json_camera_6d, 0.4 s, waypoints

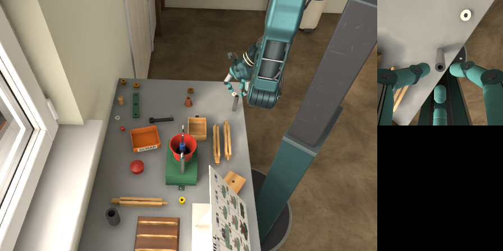R 209 -150 1307, -3 63 78, 100 4 0, 33, tips 0 -25 152, 21 12 152, -21 12 153. Base. Camera 1042, 3 -63 -78
{"arm": {"position": [0.209, -0.150, 1.307], "rotation": [0.031, -0.777, 0.628, 0.999, 0.042, 0.003], "gripper": 0.033, "thumb": [0.000, -0.025, 0.152], "index": [0.021, 0.012, 0.152], "middle": [-0.021, 0.012, 0.153]}, "base": [0.000, 0.000, 0.000]}

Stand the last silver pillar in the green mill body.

{"arm": {"position": [0.210, -0.128, 1.335], "rotation": [0.030, -0.778, 0.628, 0.999, 0.042, 0.003], "gripper": 0.034, "thumb": [0.000, -0.025, 0.152], "index": [0.022, 0.012, 0.152], "middle": [-0.022, 0.013, 0.153]}, "base": [0.000, 0.000, 0.000]}
